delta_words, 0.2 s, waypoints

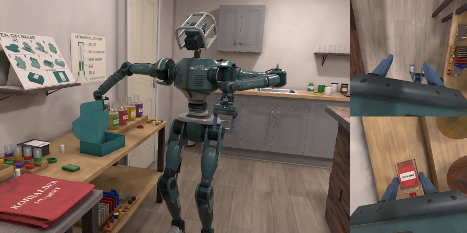R -535 510 2285, 11 91 40, 97 0 -25, 52. L 247 353 1424, -10 98 -19, -89 0 46, 76. Base. Camera 574, 1 20 98, 100 -4 0

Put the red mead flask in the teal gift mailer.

R up 80 near 10 tipaway 0 close 10 L right 0 B500500500
